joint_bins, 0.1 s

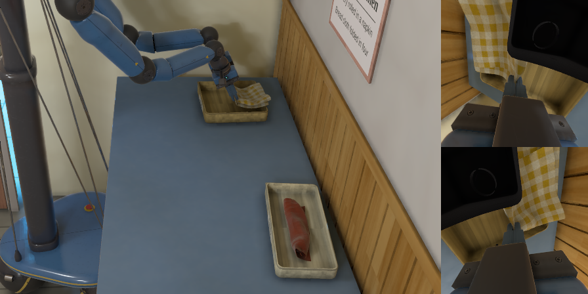R joints -23 32 64 -13 -74 -59, 674 -14 81, 42 -5 -91, 90 -11 42, 3. L joints -10 28 70 -1 -74 -87, 689 111 81, 42 -5 -91, -90 11 -42, 5. Torso joints 712. Base. Camera 3 -1876 1201, 26 78 -57, 96 -28 6

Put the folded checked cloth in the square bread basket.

127 126 128 131 126 129 0 128 126 127 127 124 128 11 128 128 128 128
